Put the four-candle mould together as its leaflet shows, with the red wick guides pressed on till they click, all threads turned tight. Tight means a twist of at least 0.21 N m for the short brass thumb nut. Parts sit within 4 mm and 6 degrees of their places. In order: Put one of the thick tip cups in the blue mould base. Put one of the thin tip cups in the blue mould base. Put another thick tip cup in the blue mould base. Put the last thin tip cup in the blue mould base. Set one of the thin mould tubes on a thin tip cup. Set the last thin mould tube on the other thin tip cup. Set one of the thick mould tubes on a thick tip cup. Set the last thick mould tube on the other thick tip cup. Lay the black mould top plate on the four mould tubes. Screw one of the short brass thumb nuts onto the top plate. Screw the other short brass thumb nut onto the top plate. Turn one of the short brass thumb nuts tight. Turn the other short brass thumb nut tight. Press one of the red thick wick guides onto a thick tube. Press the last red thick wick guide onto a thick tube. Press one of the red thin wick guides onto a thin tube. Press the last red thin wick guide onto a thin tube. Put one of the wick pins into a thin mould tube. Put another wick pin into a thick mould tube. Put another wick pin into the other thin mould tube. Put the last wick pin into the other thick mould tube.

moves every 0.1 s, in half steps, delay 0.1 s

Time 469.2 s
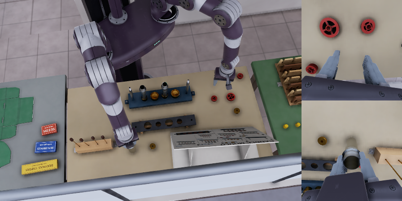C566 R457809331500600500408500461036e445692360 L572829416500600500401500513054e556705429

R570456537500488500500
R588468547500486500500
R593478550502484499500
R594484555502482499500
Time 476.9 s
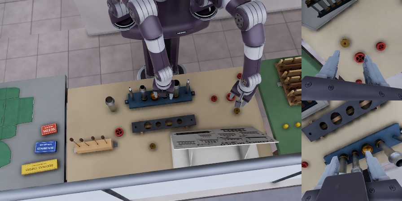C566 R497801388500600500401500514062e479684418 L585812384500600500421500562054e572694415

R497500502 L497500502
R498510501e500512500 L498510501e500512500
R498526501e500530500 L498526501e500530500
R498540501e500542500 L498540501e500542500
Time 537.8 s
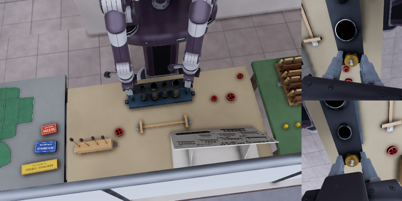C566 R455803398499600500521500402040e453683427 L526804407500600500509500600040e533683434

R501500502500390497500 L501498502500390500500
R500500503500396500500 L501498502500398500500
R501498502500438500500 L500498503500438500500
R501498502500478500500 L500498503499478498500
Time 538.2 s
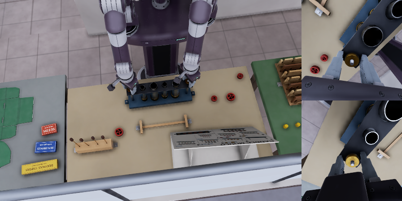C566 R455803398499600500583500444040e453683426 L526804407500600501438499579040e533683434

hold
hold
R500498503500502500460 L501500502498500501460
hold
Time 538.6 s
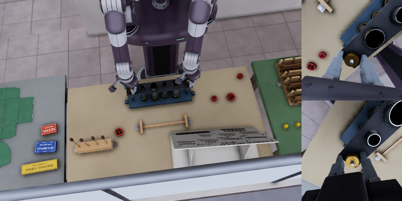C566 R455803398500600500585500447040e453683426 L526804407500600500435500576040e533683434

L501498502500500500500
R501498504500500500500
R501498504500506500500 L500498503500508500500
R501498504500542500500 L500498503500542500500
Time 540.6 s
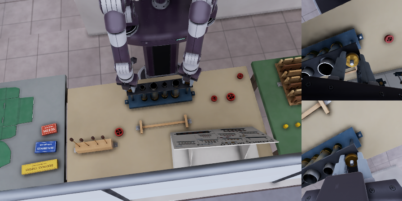C566 R455803398501600501403500525027e453683426 L525804407499600499587500450027e533683434

R497498500500594503500 L505498506500594497500
R497498500500562503500 L505498506502560499500
L505498506502524499500
hold
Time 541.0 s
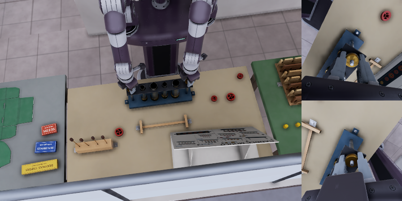C566 R455803398501600501429500571028e453683426 L525804407499600499551500414027e533683434

hold
R498498501498504501510 L504498505500506497511
hold
hold
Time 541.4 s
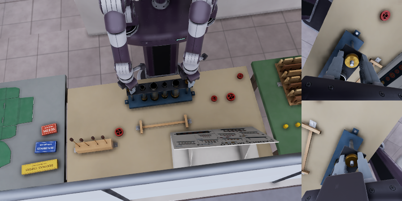C566 R455803398501600501430500571037e453683426 L526804407500600499550499413038e533683434

R498498501 L501498502500502500500
R498494501 L501496502
R500472500 L501474502
R500452500 L502452503
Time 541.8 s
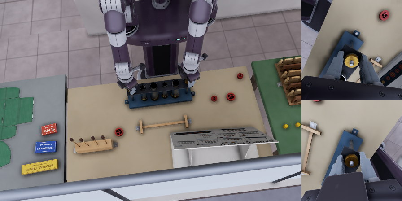C566 R455802398500600501431500572037e453683427 L526803407500600499548500413038e533683434

R497448492 L510448507500502500500
R492458479500502500531 L524462512500504500531
R482484453500504500500 L545488516500506500500
R474514432501504502500 L563518520500506500500
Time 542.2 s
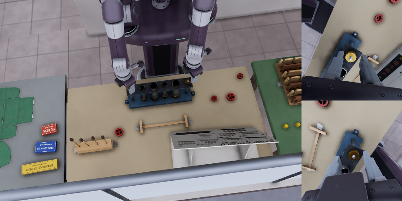C566 R453792394500600500431500573066e452678432 L530794409500600499546499411053e536676442

R470536420501504502500e494524465 L576540521502506499500e537514470
R469548418500506500500e483558430 L582552519502506499500
R470558420500506500500e482564423 L584556509
R470564423498506501500e482566426 L585558496499504498500
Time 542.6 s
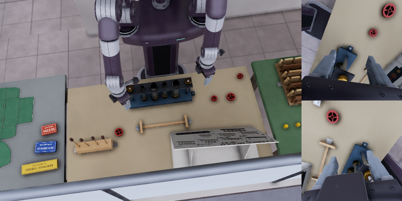C566 R447800377500600502434499575068e448687420 L546803412499600500543500410069e545679437

R470566427 L583556480499506498500
R473566430496504501500 L581554472
R475572436497506500500 L583554470500502497500
R478572447 L584554472
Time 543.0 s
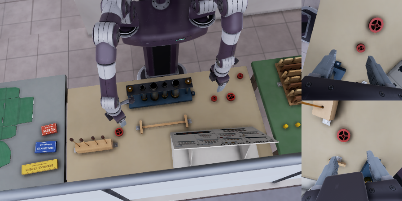C566 R441815361500600501437499578068e445702405 L564815407499600500540500408069e558690427

R485560464496504501500 L583550478
R493542480 L579544486
R496522495 L565534494
R498506501498500501500 L546524498
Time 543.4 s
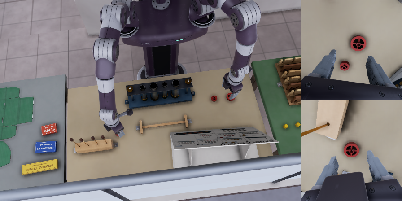C566 R438826353500600501439500579068e442716398 L581826403499600500540501408069e571701422

L523512498
L507502500
hold
hold
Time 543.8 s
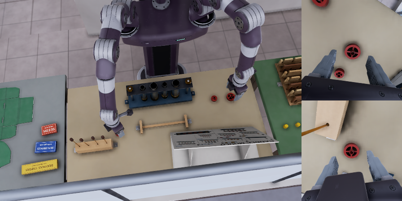C566 R438827353500600500439500579068e442717397 L585828402500600500540500408069e576705422

hold
hold
L499516498
L499532496
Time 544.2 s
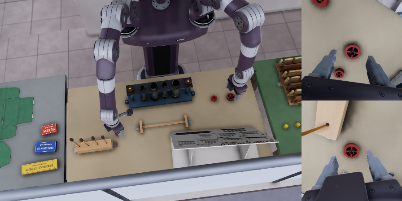C566 R438827353500600500439500579068e442717397 L585828402500600500540500408069e575705422

L498538497
L499536498
L498532501
L498522501
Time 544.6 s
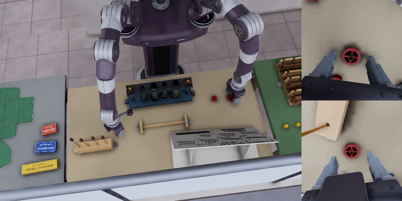C566 R438827353500600500439500579068e442717397 L585837401500600500540500408069e577712419

L498512501
hold
hold
L501498502500500500460
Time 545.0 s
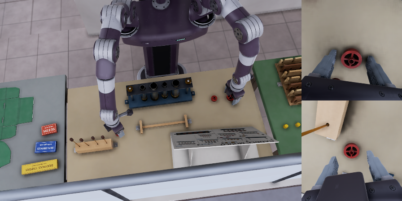C566 R438827353500600500439500579068e442717397 L585839401500600500540500408069e577715417

L501498502500500500460
L500498503498500501460
L498498501498500501490
L498498501500500500490
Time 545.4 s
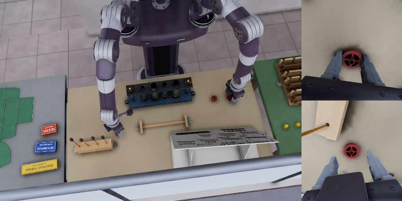C566 R438827353500600500439500579068e442717397 L585839401500600500540500408043e577715418

L500498503500500500490
L500498503
hold
hold
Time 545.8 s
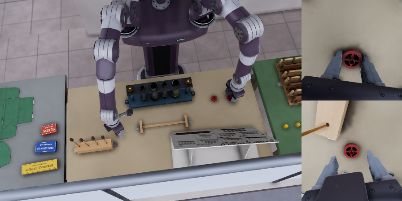C566 R438827353500600500439500579068e442717397 L585839401499600500540500408043e577715418

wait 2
L496472501
L488444501
L470426503
L448422504
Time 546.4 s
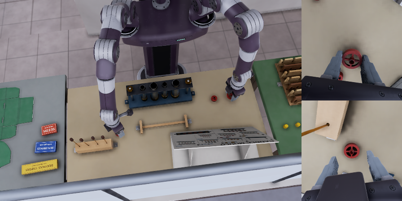C566 R438827353500600500439500579068e442717397 L583832401500600499540499408043e575709419

L432422503
L424426502
L421430504
L421432504501502502500
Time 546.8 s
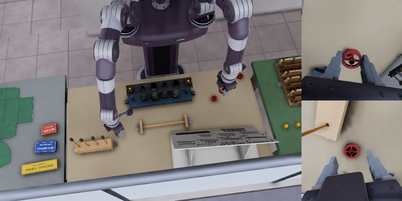C566 R438827353500600500439500579068e442717397 L566813402500600499540499408043e560691426

L418432504
L418430504501500502500
L418430504
L418434504501500502500
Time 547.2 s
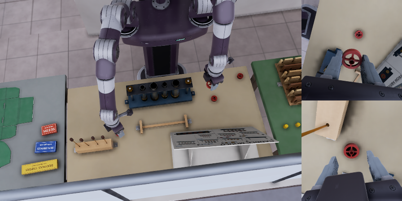C566 R438827353500600500439500579068e442717397 L551800402501600499539499408043e550682433

L412438503
L408448504
L404470505
L398492504
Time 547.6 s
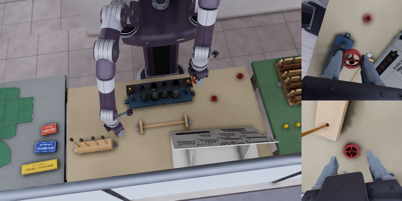C566 R438827353500600500439500579068e442717397 L532788403501600499539499408043e539675442

L401514504
L411530504
L432532503
L454528505
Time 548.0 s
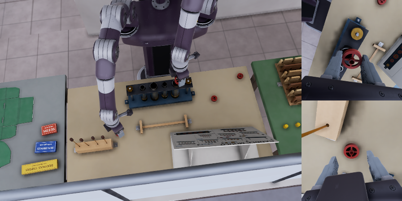C566 R438827353500600500439500579068e442717397 L512792403501600500539499408043e529677441

L475516504
hold
hold
hold
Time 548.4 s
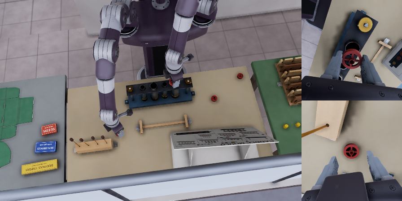C566 R438827353500600500439500579068e442717397 L507795404500600500539500408043e524680438

L512502506
R501502502 L517508510
R501514502 L516512508
R501528502 L510516507
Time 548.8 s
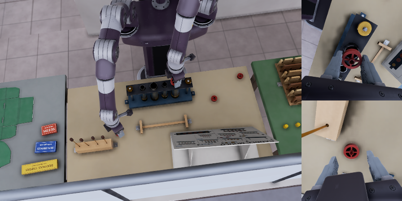C566 R438828353500600500439500579068e442717397 L509797404500600500539500408043e525680438

R501536504 L505518504
R500536503 L501520502
R501530502 L500520503
R502520503500500500460 L501520504
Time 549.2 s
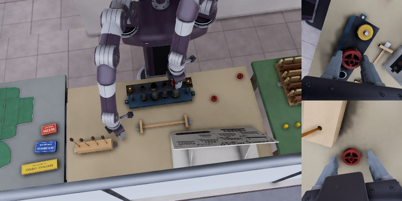C566 R438836353500600501439499579068e442723395 L510801405500600500539500408043e525683436

R502508503500500500460 L501518504
R501502502500500500460 L501520504
R500502500500500500490
R500502500500500500490 L501520504
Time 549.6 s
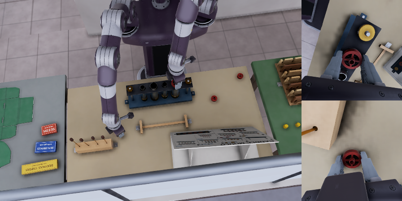C566 R438837353500600501439499579042e442726395 L510802405500600499539499408043e524684434

R500502500500500500490
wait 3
L501510504
L501504504
L501498504
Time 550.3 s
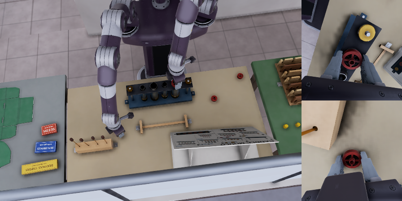C566 R438837353500600501439500579042e442726395 L510803405500600499539499408043e524684434

L501494504
hold
hold
L501494502500500500510
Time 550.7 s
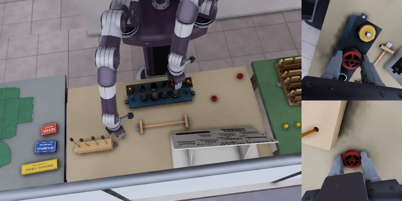C566 R438837353500600501439500579042e442726395 L510803405500600499539500408043e524684435

hold
hold
hold
R502488503 L501486502
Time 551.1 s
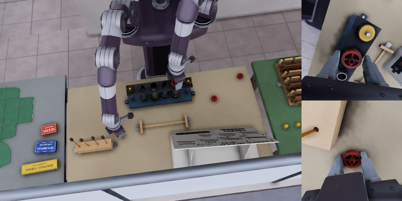C566 R438837353500600501439500579042e442726395 L510802405500600499539500408053e524683435

R504464505500502500500 L501462502
R512440513500504500500 L516448508
R526424528500508500500 L539450516500496500500
R540418543500508500500 L566466525500494500504
